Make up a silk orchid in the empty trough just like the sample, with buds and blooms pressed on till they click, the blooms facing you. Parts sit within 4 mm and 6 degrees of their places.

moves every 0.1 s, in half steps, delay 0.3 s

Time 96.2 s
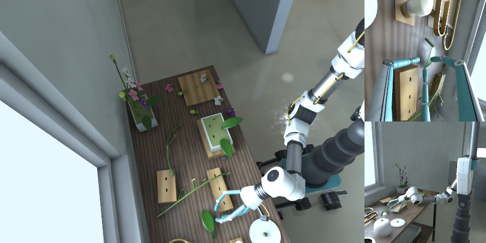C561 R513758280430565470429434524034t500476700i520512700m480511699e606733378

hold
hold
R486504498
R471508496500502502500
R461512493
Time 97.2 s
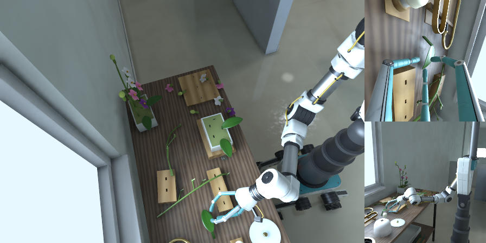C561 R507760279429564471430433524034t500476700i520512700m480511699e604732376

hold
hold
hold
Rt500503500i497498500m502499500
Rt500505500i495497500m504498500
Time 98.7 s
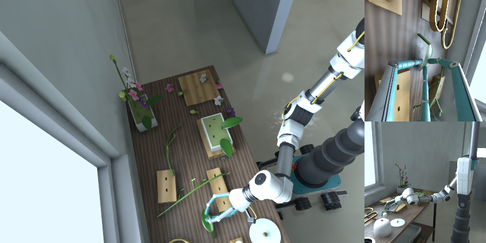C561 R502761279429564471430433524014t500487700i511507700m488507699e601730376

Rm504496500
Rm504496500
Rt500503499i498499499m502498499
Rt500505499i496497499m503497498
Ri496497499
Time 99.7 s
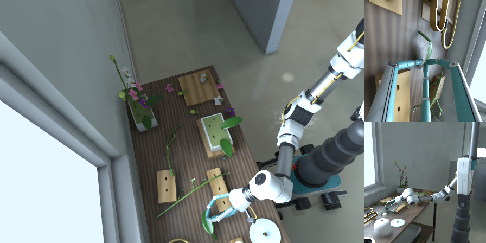C561 R502762279429564471430433524005t500487700i508505699m497504699e601730376

R513448508
R516438510
R516444512
R511464507
R507480503
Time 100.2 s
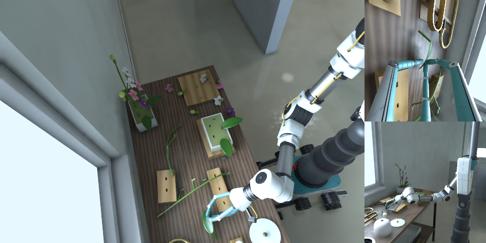C561 R503758279429564471430433524004t500488699i507504699m497504699e601730376

hold
R502496498
hold
hold
R506470540509498507500e488504530
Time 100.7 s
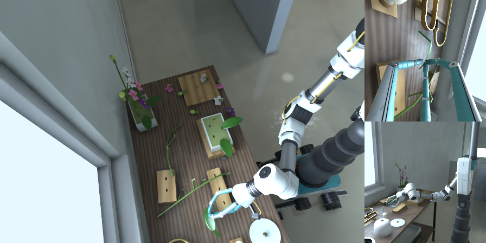C561 R505751281429564471430433524004t500488699i507504699m497504699e601730376

R511440579518496512500e484508559
R514420611524494515500e481508577
R513414621527494516500e483504579
R513412623529496516500e481498579
R513412623529496516500e479494578
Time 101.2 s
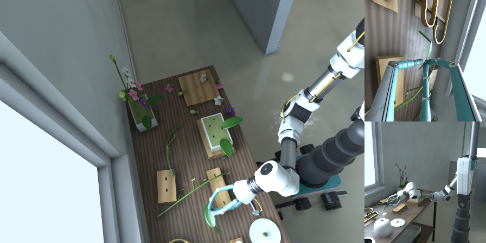C561 R505747286428563473431430521004t500488699i507504699m497504699e600731380

R513412621529496516500e476490576
R513414621528496514500e474488576
R513418621528496514500e477484578
R515424623530498514500e480480584
R516442627530498514500e489480596
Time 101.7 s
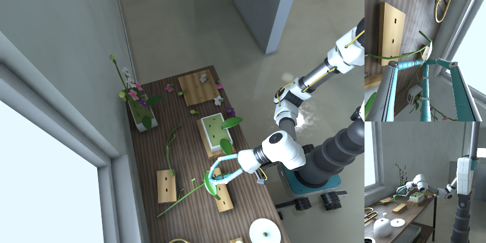C561 R507729313421559481440420503004t500488699i507504699m497504699e596731398

R515460633530498512500e502480611
R514482639530498512500e518480629
R514496643530498512500e534474641
R517508645530498512500e548466651
R517512645530498510500e556454656
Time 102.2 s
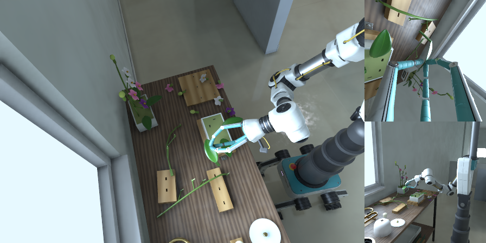C561 R509714341416554491448416484004t500488699i507504699m497504699e593727417

R516516643530498510500e564442653
R515516637529500508500e567432646
R515522619527500508500
R511524595521500507500
R509530563515500504500
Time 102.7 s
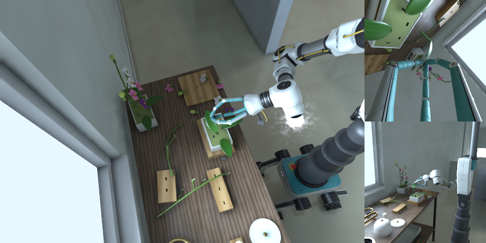C561 R512716373412548500455418465004t500488699i507504699m497504699e603720448

R505530538510500503500
R503526518
R503518506
R502510500500500500500
hold
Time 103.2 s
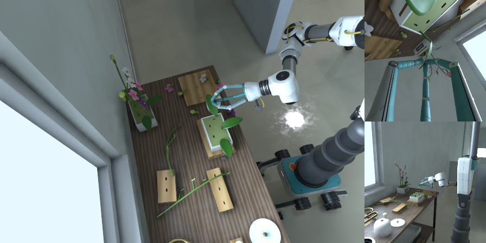C561 R513721393410544506459422454004t500488699i507504699m497504699e614709467

hold
hold
hold
hold
hold
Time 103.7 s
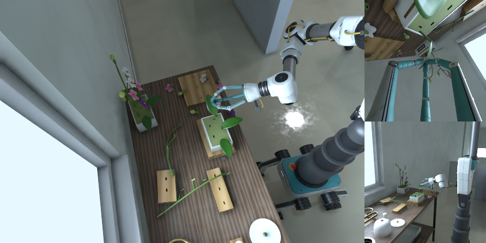C561 R513724394410543507459422453004t500488699i507504699m497504699e615709468

hold
hold
R507502495
R511506492500498500500
R507510491
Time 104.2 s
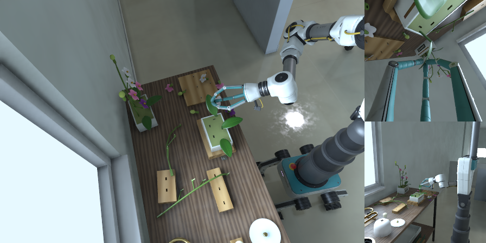C561 R513724394410543507459422453004t500488699i507504699m497504699e615709468

R499510494
R493510497
R490510497
R488508500
R488508500
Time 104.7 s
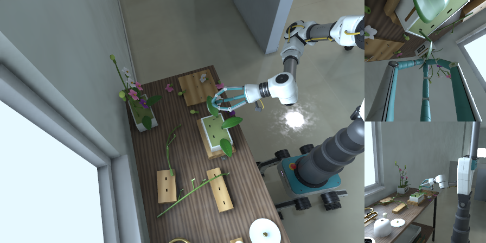C561 R514725393410543506459422453004t500488699i507504699m497504699e616709468

R488506500
R490504497
R491504495
R491504495498500500500
R495502495
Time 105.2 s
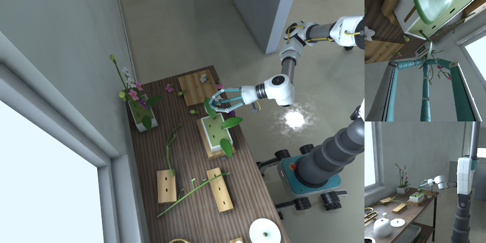C561 R511728393410544506459422453004t500488699i507504699m497504699e615710468

R497502494496500503500
R501502496495500505500
R504504499493500505500e512488516
R507504503489500508500
R509506507487500508500
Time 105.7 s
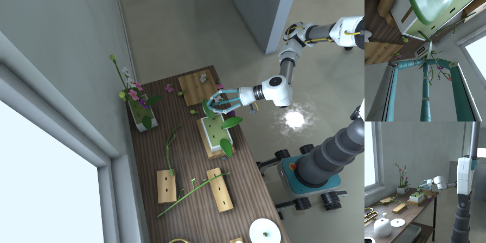C561 R509729392410543506459421454004t500488699i507504699m497504699e615710467

R509508507485500510500
R509508507485500510500
R509508507485500508500
R511508508487500508500
R511508507487500508500
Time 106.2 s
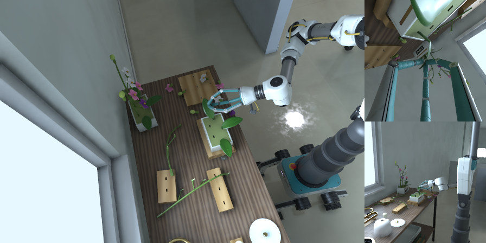C561 R510730393408539503463416460004t500488699i507505699m496504700e619709470

R511508507489498508500
R509510507489498508500
R509510507489500508500
R511510505487500508500
R511508505489500508500
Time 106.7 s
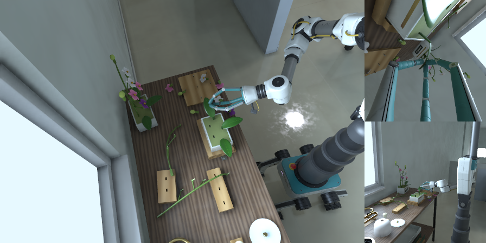C561 R511731395406533499469410469004t500489699i507505698m496505700e624707473

R509508505489500506500
R509508505491500505500
R509508507491500505500
R509508505493500505500
R507504503495500505500
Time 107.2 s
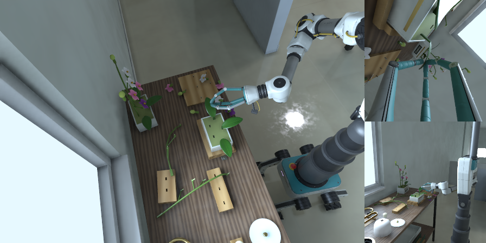C561 R513733397404528496473407476004t500489699i507505698m496504700e629706475

R506502501
hold
hold
hold
R504502501497500507500t500507498i493496498m508494496
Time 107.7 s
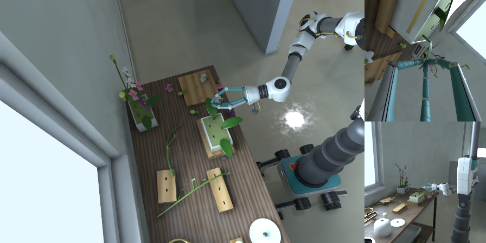C561 R514735398403525495476405481004t500488699i507504699m496504700e632705476

R506506501495500511500t500521491i476486488m525484485
R508512501495500511500t500536482i458476473m543474470
R508514499497500508500t500544475i449470461m552468458
R506516499
R506514497t500530485i460476473m540474471
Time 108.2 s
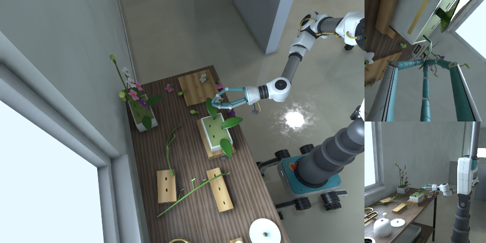C561 R514736398403522495479404482002t500490699i506504698m497504699e633706476

Rt500508498i485491494m514490493
R504504497t500497502i501500500m499500500
Rt500496501i501501500m498500500e495490509
Rt500497501i501501500m498501500
Rt500497500i501501500m498501500
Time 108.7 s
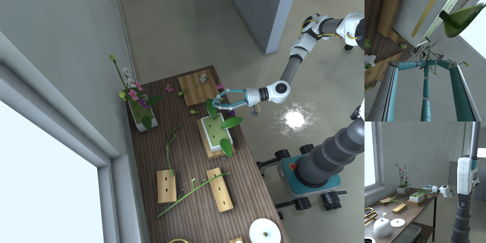C561 R515738399402518495483403484000t500495695i505505698m499505699e635707475

Rt500493501i505503500m494503500
R502496498t500491501i507503500m490504500
Rt500493502i506503501m491503500
Rt500497501i504501500m494501500
R504496497t500500501i502501501
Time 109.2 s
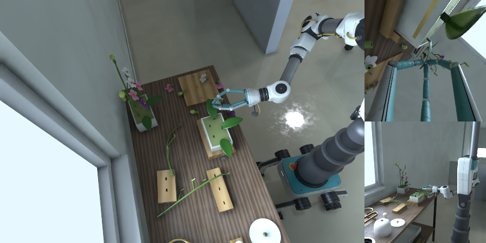C561 R515739399402519495483403484008t500488697i509506699m494507699e634707475

R520488495
R536478495m499500500
R550470493
R551470493
R544474494t500499500
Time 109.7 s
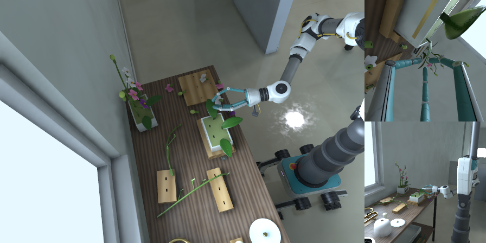C561 R516738399402519495483403484023t500482699i516509700m485509699e634707475

R534480495
R520486497
hold
hold
hold
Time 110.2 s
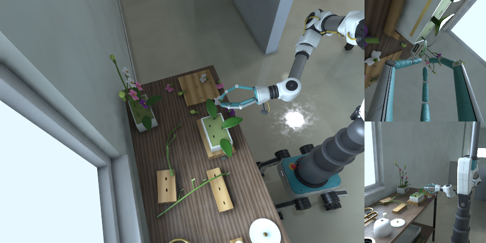C561 R525733398402519495483403484024t500481699i516510700m484509699e638703478

Ri501500500
Rt500489503i510505503m490505503
Rt500464506i532518506m468518506
Rt500445504i553530503m447531504
Rt500443498i555532497m445532497
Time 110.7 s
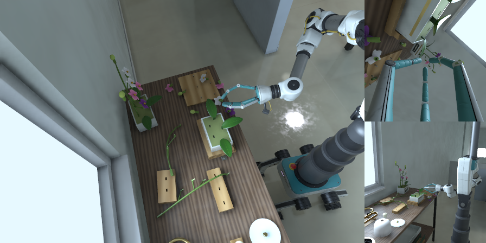C561 R526732398402519495483403484024t500481699i516509700m484509699e639703478

Rt500458494i537521494m463521494
hold
hold
Ri501501499m499501499
R498494498504498497500t500503500i498499499m502499499
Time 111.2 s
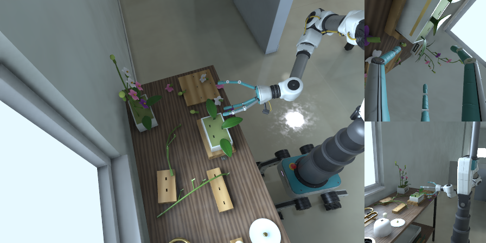C561 R526732398402518495483403484168t500412702i579545702m421545702e639703478

R470476500520496485500t500508500i493496500m507496500e460474514
R440458502540492470500t500512500i490494500m510494500e422460517
R416444504555486458500t500511500i490494500m510494500e391450515
R411442502560482453500t500511500i491495500m510495500e378446507
R415442502558478453500t500511500i491495500m510495500
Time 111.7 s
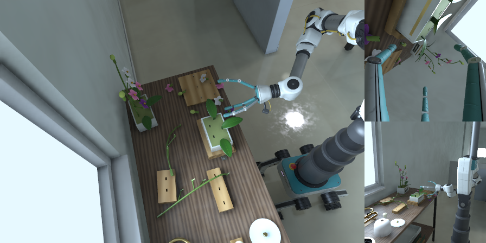C561 R524732398402521494481404481172t500408700i580546700m420546700e637702479

R421448501552476454500t500511500i491495500m510495500
R437456499541478462500t500511500i491495500m509494500
R457466498530484471500t500511500i491495500m510494500
R477480497518490483500t500511500i491495500m510494500
Rt500511500i491495500m510494500
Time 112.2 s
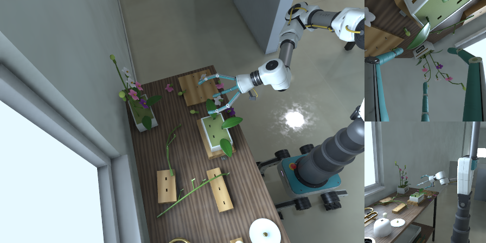C561 R506722399414551498459429443134t500427700i564537700m437537700e612693479

R500496498t500511500i490495500m510494500
Rt500511500i490494500m510494500
Rt500512500i490494500m510494500
Rt500512493i490494500m510494493
Rt500512482i490494489m511494483
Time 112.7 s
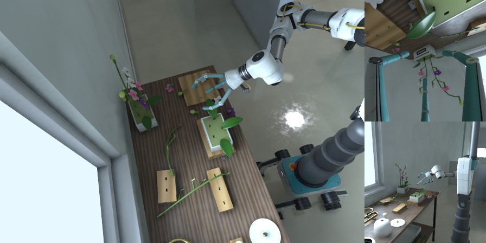C561 R501719399421562499456443431099t500445700i550529700m452528700e603690477

Rt500512471i490494479m510494473
Rt500511476i490494470m509495476 B503505500
Rt500511486i491495478m508495485 B510516500
Rt500511496i491495489m509495494 B518530500
Rt500506499i492495497m506497498 B524541500
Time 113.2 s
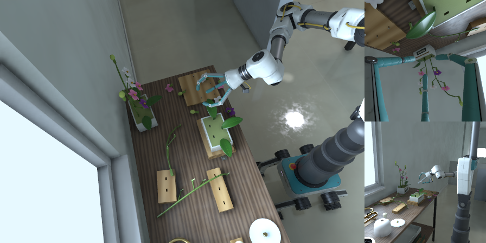C561 R501719399421562499456443431057t500466681i532518689m471517683e603690477

Rt500504500i495497500m505498500 B528548500
Ri499499499m501499499 B529549500
Rt500507497i494497497m507496497 B528546499
Rt500501499i498499499m502499499 B524539500
Rt500499501i499500501m500500501 B519529500
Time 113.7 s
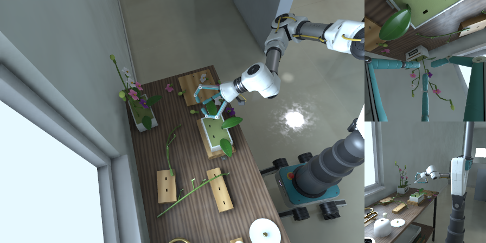C561 R494719381422562499456443431029t500479667i518510667m482511667e595691457

B511516500
hold
hold
hold
hold
